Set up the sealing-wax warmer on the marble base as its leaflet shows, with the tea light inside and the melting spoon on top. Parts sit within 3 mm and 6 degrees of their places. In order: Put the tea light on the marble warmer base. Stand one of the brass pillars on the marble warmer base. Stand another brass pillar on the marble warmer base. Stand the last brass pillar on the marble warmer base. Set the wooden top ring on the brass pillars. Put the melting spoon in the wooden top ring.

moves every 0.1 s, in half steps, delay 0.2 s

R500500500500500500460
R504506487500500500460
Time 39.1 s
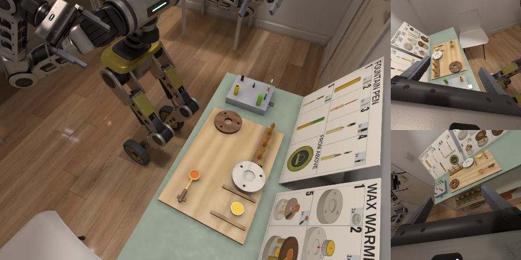C555 R437603388585548477457536417110e358641406 L550608440453541422435543562110e559644523

R513514466500500500460
R525526445500500500478
R536536430499502502500
R545544422497504503500
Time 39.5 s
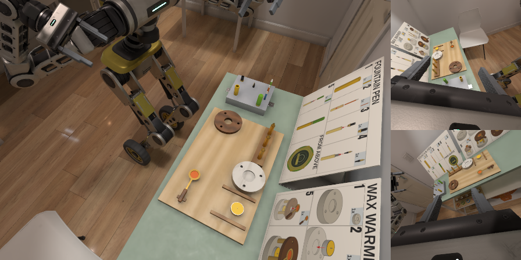C555 R440606381585548477457536417050e358642406 L550608440453541422435543562110e559644523

R553548423495504503500e504488482
R561550430495506503500e504484474
R567552438494508504500e504472468
R569552443494508506500e507462458
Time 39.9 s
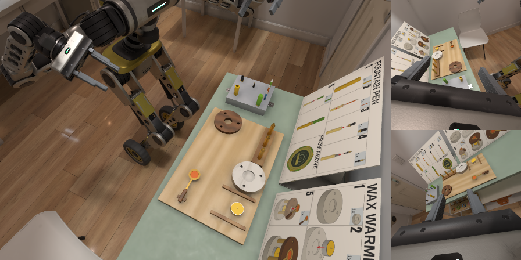C555 R451616365583549474454534418050e359639402 L550608440453541422435543562110e559644523

R573552446494508506500e513458449
R575554447492508506500e521456444
R574554449492508506500e529456438
R574554449494508506500e537458432
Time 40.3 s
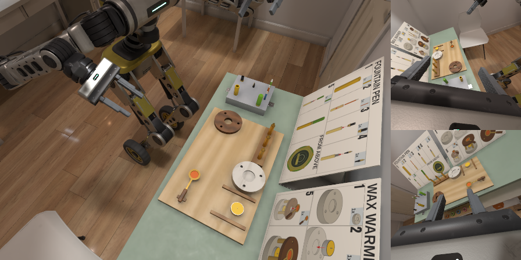C555 R467628353579552467449528419050e362630392 L550608440453541422435543562110e559644523

R576554447494508506500e552462427
R576552447492508506500
R574552449492510506500
R574552449494510506500
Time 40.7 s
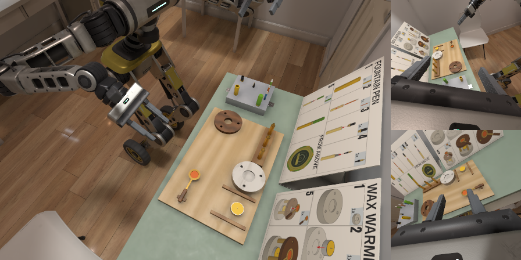C555 R483640341575554461443521420050e372622377 L550608440453541422435543562110e559644523

R576554449494508506500
R576554449494508504500
R574552449494508504500
R575552447494508506500
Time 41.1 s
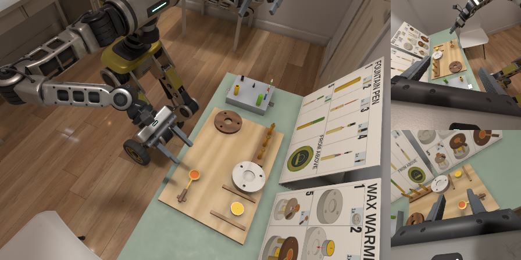C555 R499651330570555454437515423050e389616364 L550608440453541422435543562110e559644523

R576552447494508506500e602488466
R576552449492508506500e604494473
R576550449492508506500e603504481
R573552450494508506500e601516489
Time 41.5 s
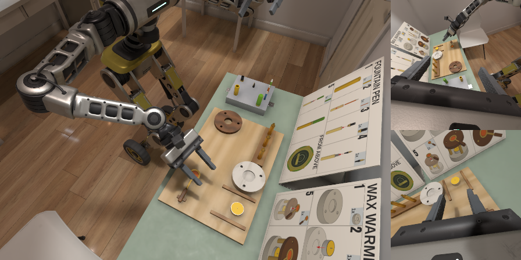C555 R515663318564556447433508426050e410613356 L550608440453541422435543562110e559644523

R571550450494508504500e601518495
R562542459494506504500
R547530471495504503500
R529516482497504501500
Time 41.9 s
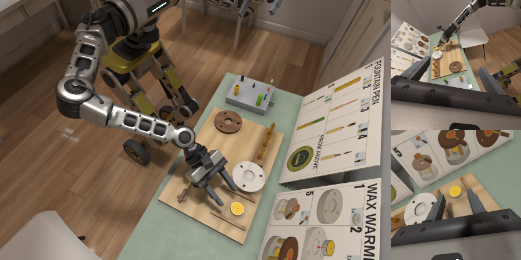C555 R529673308559556442429501430050e431617355 L551608440453541422435543562110e559644523

R511506491
hold
hold
R502500501
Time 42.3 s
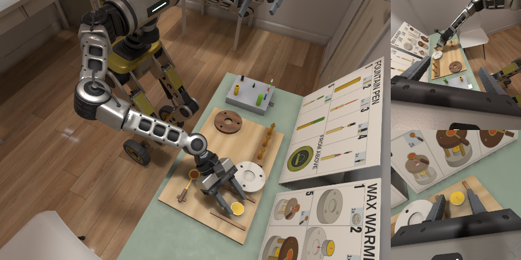C555 R533676306557556440428500431050e436619356 L550608440453541422435543562110e559644523

R508510494
R512520489
R509524490
R504520495
R501512498
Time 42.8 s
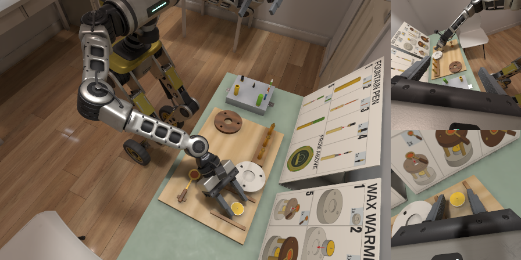C555 R534679304557556440428500431050e439621356 L550608440453541422435543562110e559644523

hold
hold
hold
R500498500500500500460
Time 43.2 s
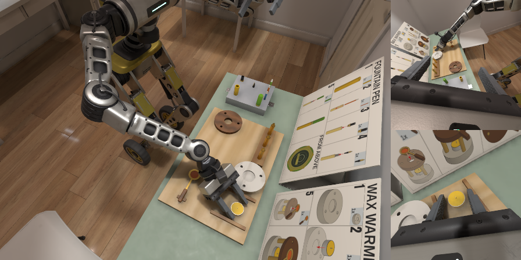C555 R535681304557556440428500431050e440622356 L550608440453541422435543562110e559644523

R500498500500500500460
R500500500500500500463
hold
R500490500
R500472500
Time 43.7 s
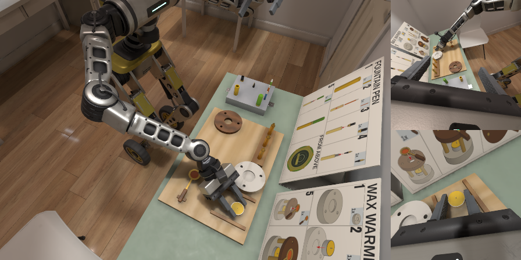C555 R535681304557556440428500431037e440622356 L550608440453541422435543562110e559644523

R504458512501496498500
R516456535500486500500e489470496
R526466555500478500500e492474497
R533480572500472500500e497482501
